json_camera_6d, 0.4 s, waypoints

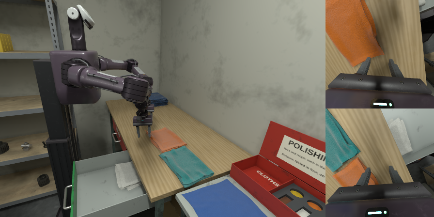R -113 162 1027, 4 94 34, -100 4 2, 53. L -114 88 1232, 4 94 34, -100 3 1, 53. Base. Camera 1441, 3 -94 -34
{"right": {"position": [-0.113, 0.162, 1.027], "rotation": [-0.004, 0.336, -0.942, -0.999, 0.037, 0.017], "gripper": 0.053}, "left": {"position": [-0.114, 0.088, 1.232], "rotation": [-0.002, 0.343, -0.939, -0.999, 0.034, 0.014], "gripper": 0.053}, "base": [0.000, 0.000, 0.000]}

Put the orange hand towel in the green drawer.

{"right": {"position": [-0.113, 0.162, 1.026], "rotation": [-0.004, 0.339, -0.941, -0.999, 0.037, 0.017], "gripper": 0.053}, "left": {"position": [-0.114, 0.088, 1.231], "rotation": [-0.002, 0.346, -0.938, -0.999, 0.034, 0.015], "gripper": 0.053}, "base": [0.036, 0.039, -0.041]}
